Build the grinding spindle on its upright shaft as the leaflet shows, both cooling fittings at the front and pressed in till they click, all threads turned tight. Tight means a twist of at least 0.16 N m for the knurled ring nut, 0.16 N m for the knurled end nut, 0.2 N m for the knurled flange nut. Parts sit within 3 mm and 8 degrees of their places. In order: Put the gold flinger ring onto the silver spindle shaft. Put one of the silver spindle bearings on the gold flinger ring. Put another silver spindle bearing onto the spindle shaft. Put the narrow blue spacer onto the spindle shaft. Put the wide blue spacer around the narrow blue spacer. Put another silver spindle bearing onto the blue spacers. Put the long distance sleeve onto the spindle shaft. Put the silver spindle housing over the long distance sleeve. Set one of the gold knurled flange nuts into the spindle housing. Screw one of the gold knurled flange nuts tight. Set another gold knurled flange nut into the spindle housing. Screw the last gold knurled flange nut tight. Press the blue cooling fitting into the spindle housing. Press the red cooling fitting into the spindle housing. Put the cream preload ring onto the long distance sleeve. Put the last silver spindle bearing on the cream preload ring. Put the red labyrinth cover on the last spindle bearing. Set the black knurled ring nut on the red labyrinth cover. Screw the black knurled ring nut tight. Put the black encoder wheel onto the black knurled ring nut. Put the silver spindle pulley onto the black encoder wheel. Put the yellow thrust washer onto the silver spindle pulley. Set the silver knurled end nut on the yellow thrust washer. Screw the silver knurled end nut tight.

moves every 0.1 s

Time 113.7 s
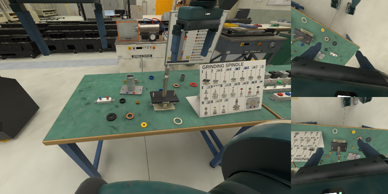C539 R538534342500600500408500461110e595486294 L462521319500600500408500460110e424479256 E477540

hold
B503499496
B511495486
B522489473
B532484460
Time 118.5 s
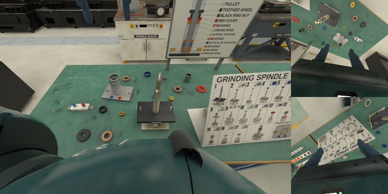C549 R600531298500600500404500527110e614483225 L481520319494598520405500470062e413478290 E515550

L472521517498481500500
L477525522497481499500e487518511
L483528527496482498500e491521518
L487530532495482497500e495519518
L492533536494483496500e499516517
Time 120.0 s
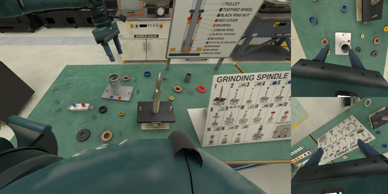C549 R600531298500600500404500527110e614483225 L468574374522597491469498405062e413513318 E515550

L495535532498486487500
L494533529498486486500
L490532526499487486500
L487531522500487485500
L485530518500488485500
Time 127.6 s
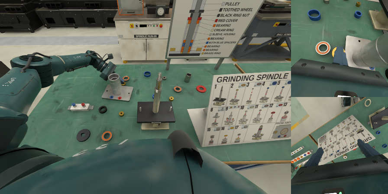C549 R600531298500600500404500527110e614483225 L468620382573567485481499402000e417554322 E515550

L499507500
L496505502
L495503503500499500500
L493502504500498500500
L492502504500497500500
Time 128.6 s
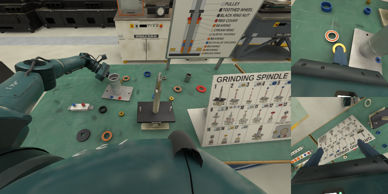C549 R600531298500600500404500527110e614483225 L457623388574567496496499400000e417557321 E515550

L481500512500491500500
L484500510500492500500
L486500509500493500500
L492496505
L499491501
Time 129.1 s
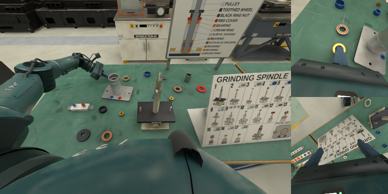C549 R600531298500600500404500527110e614483225 L449622393574567506509499400000e416557321 E515550

L502488500
L501488500
L501492499
L500495499500500500540
L500497500500500500540
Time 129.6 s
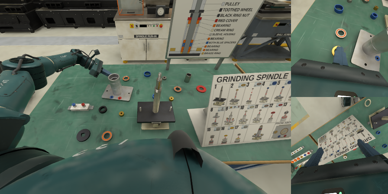C549 R600531298500600500404500527110e614483225 L450617393574567506509499400000e412553320 E515550

L500499501500500500540
L500500500500500500540
L500500500500500500540
L500500500500500500536
hold
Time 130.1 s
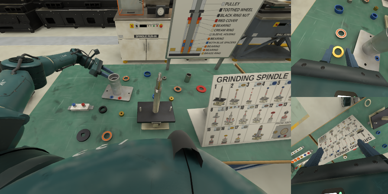C549 R600531298500600500404500527110e614483225 L450617393574567506509499400039e412553320 E515550

hold
hold
hold
hold
hold
L504507501
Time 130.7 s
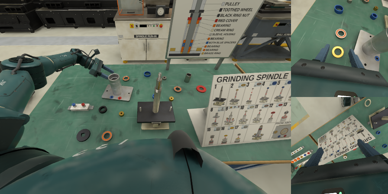C549 R600531298500600500404500527110e614483225 L450617393574567506509499400062e412553320 E515550

L507514501499500500500
L506516501
L501513501
L499507500
L500503500
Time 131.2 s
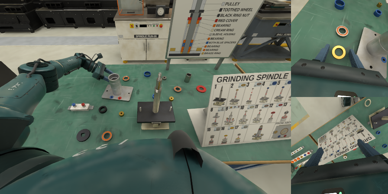C549 R600531298500600500404500527110e614483225 L452623393574567505508498400062e418558321 E515550

hold
L500500500500500500477
hold
hold
hold
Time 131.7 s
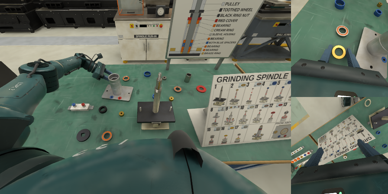C549 R600531298500600500404500527110e614483225 L452624394574567505509499400045e419558321 E515550

hold
hold
L500500500500500500491
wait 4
L501481500
L501463499e473470495
L501452495
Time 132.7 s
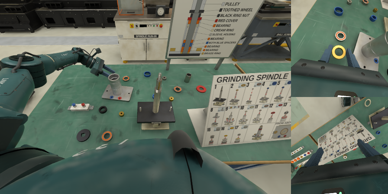C549 R600531298500600500404500527110e614483225 L452614393574567505509499400044e413552320 E515550

L504449490500501500500
L507449485500503500500
L511452480500503499500
L515456474500503499500
L518461469499504500500
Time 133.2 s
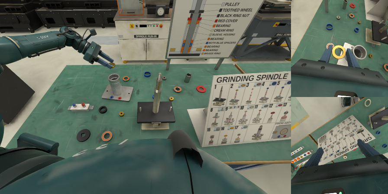C549 R600532298500600500404500527110e614483225 L458587382574567503504499400044e397537312 E515550

L522466465499504500500
L525470462500504499500e484486483
L526473460500504499500
L526475459499504500500
L528477460499504500500
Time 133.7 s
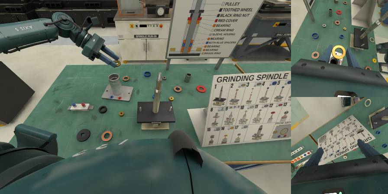C549 R600531298500600500404500527110e614483225 L472572361574567497498498400044e388530302 E515550

L529478460500504500500
L530478461500504500500
L531478462500504500500
L533478463499504500500
L535478464499504499500e507486506
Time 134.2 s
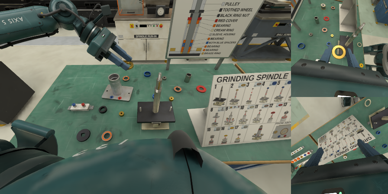C549 R600531298500600500404500527110e614483225 L489559340573567492491498400044e387526300 E515550

L536480466500503499500
L537481468500503500500
L538482470500503500500
L537485472500503500500
L529492480e519484512
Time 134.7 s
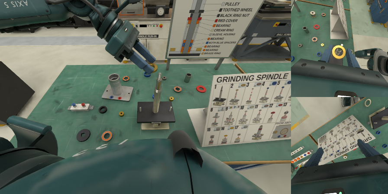C549 R600531298500600500404500527110e614483225 L509550323573568488485498401044e396517307 E515550

L520497489500501499500e514489508
L511500494
L505501497
L502500499
hold
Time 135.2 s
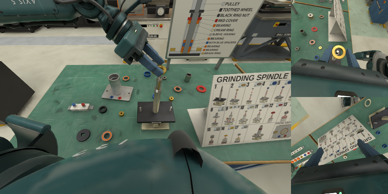C549 R600531298500600500404500527110e614483225 L514550321573567488485498401044e400514310 E515550

hold
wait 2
L502510502
L503519503
L502521503
L501517501
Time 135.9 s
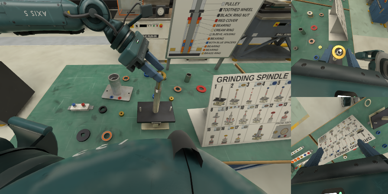C549 R600531298500600500404500527110e614483225 L515557322573567488485498401044e401516311 E515550

L500514499
L500513499
L500517500
L500525500
L500521502
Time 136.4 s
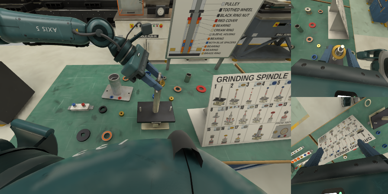C549 R600531298500600500404500527110e614483225 L515567321573567487484498401044e401519313 E515550

L499512502e501500501
L499514502
L500520502
L499531502
L498541503
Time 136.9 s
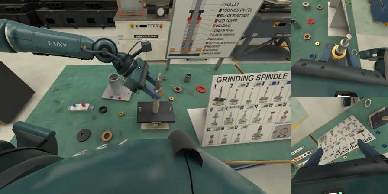C549 R600531298500600500404500527110e614483225 L515579321573567487484498401044e402523315 E515550

L499545503
L499547503e507514508
L499545502
L499541502
L499530502
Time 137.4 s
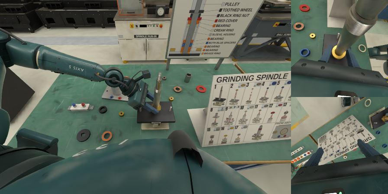C549 R600531298500600500404500527110e614483225 L515600321573567487484498401044e407532319 E515550

L499520502
L499510502
hold
hold
L499500502500500501510
L499500502500500501508
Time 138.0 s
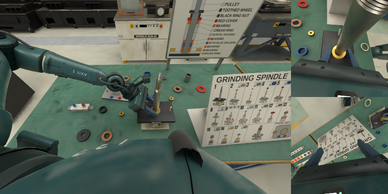C549 R600531298500600500404500527110e614483225 L515606321573567487484498401048e408535320 E515550

hold
hold
hold
hold
L487488499500502499500
L475477497500504499500
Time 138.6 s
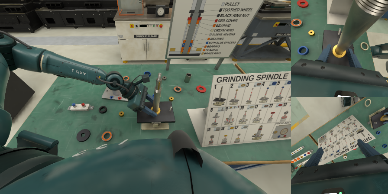C549 R600531298500600500404500527110e614483225 L514605321573567487484498401052e405535318 E515550

L472476488500510500500
L476479478500516500512
L478484475500519500500
L476489476500519499500
L473495479499519499500
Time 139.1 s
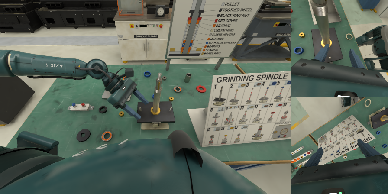C549 R600531298500600500404500527110e614483225 L500594312568567470460499408064e392536307 E515550

L470499481499519500500
L468504483500520500500
L466509485500519500500
L465513487499519501500e493501493
L465515488500519501500e497500496
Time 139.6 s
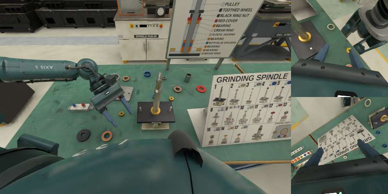C549 R600531298500600500404500527110e614483225 L480596302552566445428499430064e387538301 E515550

L466518490500519500500
L467522491500519500500
L468529492500518501500
L471532494500517501500
L481527496500512501500
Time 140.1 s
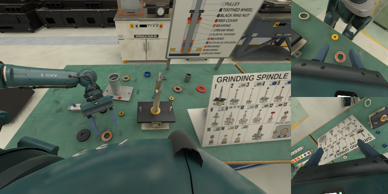C549 R600531298500600500404500527110e614483225 L464608297532566432410499456064e387541301 E515550

L491521498501506501500
L497513499
L499506500
L499503500500500500500
hold
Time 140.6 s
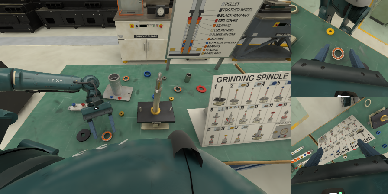C549 R600531298500600500404500527110e614483225 L460616297526566430407499464064e388543302 E515550

hold
hold
hold
L500507500
L500514500
L500515500
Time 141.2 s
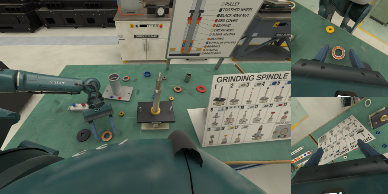C549 R600531298500600500404500527110e614483225 L460619297526566430407499464064e389544303 E515550

L500513500e505503505
Le503501503
L500502500
hold
L500500500500500500477
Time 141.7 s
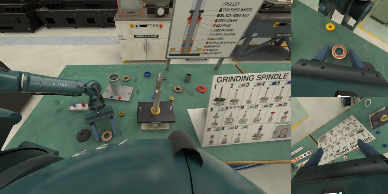C549 R600531298500600500404500527110e614483225 L460622296526566430407499464064e390545304 E515550

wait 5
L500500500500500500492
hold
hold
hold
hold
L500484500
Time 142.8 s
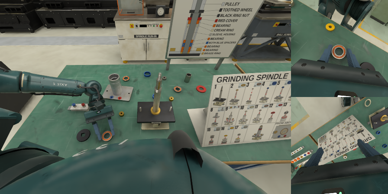C549 R600531298500600500404500527110e614483225 L460622296526566430407499464046e390545304 E515550

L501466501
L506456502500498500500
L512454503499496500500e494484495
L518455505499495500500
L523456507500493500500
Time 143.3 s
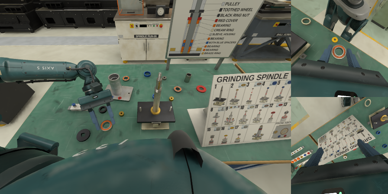C549 R600531298500600500404500527110e614483225 L466598299530567432409499458045e387538301 E515550

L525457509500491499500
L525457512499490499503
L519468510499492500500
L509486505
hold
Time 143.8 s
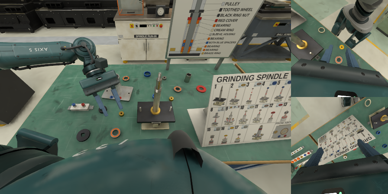C549 R600531298500600500404500527110e614483225 L475582303539567436415498447041e389533303 E515550

hold
L497516499500500500523
L494533497
L492543497500501499500
L491547497
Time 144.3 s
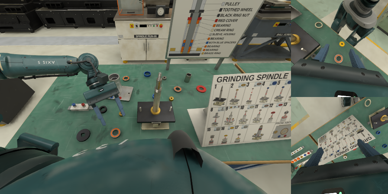C549 R600531298500600500404500527110e614483225 L473597302539566436415499448064e388537303 E515550

L491547496
L492544496e503510503
L495534498
L498522500
L500512500
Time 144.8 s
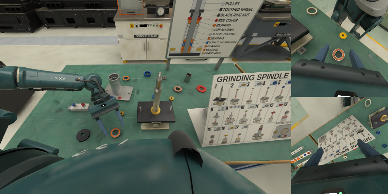C549 R600531298500600500404500527110e614483225 L470614300539566436415499448064e390543304 E515550

L500506500
hold
hold
hold
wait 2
L498507500
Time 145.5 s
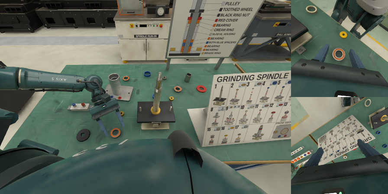C549 R600531298500600500404500527110e614483225 L470616300539566436415499448064e390543305 E515550

L497514499500501501500
L498516499
L499513500
L499507500
hold
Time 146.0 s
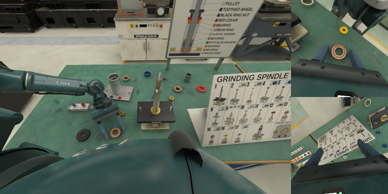C549 R600531298500600500404500527110e614483225 L469622300537566435414498449064e392546306 E515550

hold
L501500500501500500477
hold
L500499500
hold
L500500500500500500493
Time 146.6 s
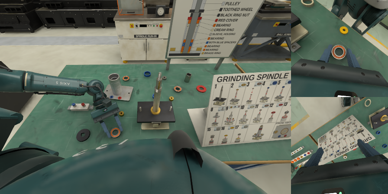C549 R600531298500600500404500527110e614483225 L469622300537567436414499449046e392546306 E515550

hold
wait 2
L500481500
L501462501
L504453501e493482494
L509449502499501500500
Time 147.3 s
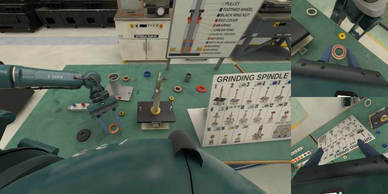C549 R600531298500600500404500527110e614482225 L469611300537567436414499449046e389541303 E515550

L513449505
L517450507499502499500
L520451509
L522453511
L523453514e519481517
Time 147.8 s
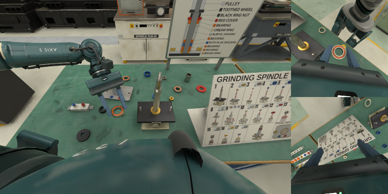C549 R600531298500600500404500527110e614483225 L479581305536567435413499450046e393534308 E515550

L524454515
L525456517500500500500
L528458518
L531462519
L535466520500499500500e534481517
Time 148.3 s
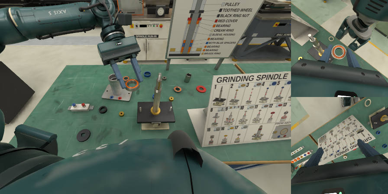C549 R600532298500600500404500527110e614483225 L494558315536567435413499451046e407524318 E515550

L539473519e537483516
L541481517500498500500e539488515
L532491510
L521498502
L511501498500499499500
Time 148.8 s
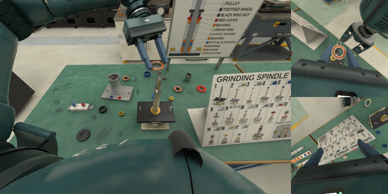C549 R600531298500600500404500527110e614483225 L511549322537567435414498449046e424518324 E515550

L505501498
L502501499
hold
hold
hold
hold
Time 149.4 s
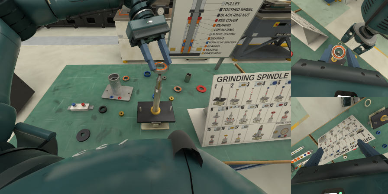C549 R600531298500600500404500527110e614483225 L514549321538567436414499448045e425518325 E515550

L501511498500500500490
L502521496
L501522497
L500517499
L500516500
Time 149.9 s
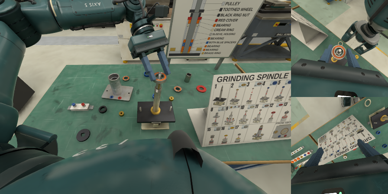C549 R600531298500600500404500527110e614483225 L514559320538567436414499448045e424522325 E515550

L500516500e500504501
L500518500e500505501
L500519499e500506501
L500517500
L500515500
